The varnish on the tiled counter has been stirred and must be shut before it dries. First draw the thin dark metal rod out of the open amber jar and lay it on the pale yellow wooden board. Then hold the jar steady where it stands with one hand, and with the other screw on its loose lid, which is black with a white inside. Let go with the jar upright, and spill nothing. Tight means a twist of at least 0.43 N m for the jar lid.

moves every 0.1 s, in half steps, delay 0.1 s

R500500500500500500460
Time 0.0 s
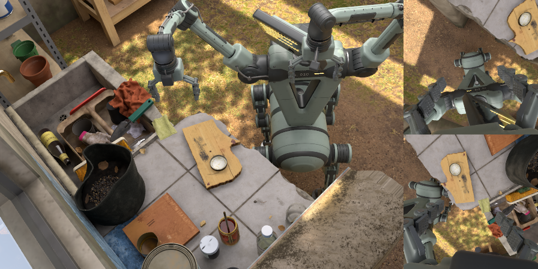C555 R445749458500600500400500506116e452727533 L553744460500600500400500506116e626714491

R505506487494500500460
R515516463485498500460e478518498
R524524443476496499500e468526496
R528532428470496500460e471526499
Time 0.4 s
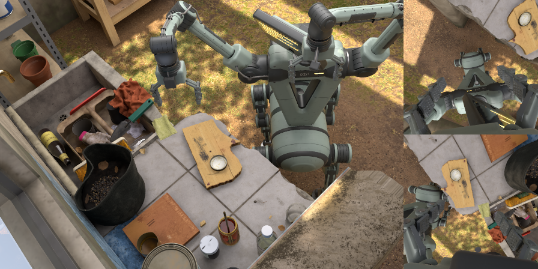C555 R447751453499600493400500505111e450729533 L553744460500600500400500506116e626714491

R533534422467496499460e477522503
R534534421464496497460
R534534419462496498471
R534532419462496498500
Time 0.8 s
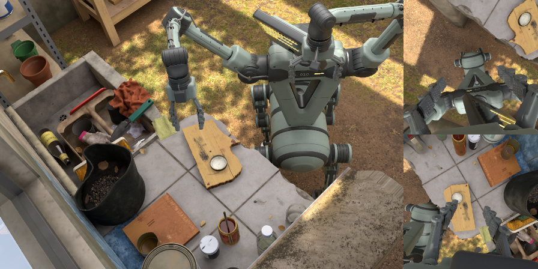C555 R454759436500595469400501502057e445733533 L553744460500600500400500506116e626714491

R534532419464496497500
R534534419464496497500
R534534419463496500500
R534534419463496500500
